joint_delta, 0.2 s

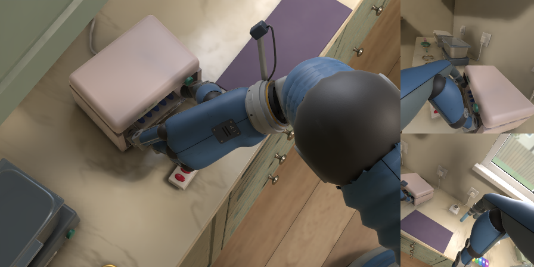R joints 159 7 -4 126 1 5 -9, 618 -321 1122, 0 0 -100, 100 0 0, 154, tips 26 -17 196, 37 167 199, 7 168 200, -22 168 194. L joints 107 -12 27 92 67 66 26, 772 87 876, 64 -14 -76, -22 -98 -1, 70, tips 27 -10 198, 27 -141 200, 10 -70 119, -18 -65 107. Torso joints 339. Camera 442 459 2004, 21 -31 -93, -83 -56 0

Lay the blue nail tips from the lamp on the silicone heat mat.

R500501500500500499500500t500500500 L490499496482496494494500t500500500i500500500m500500500r500500500
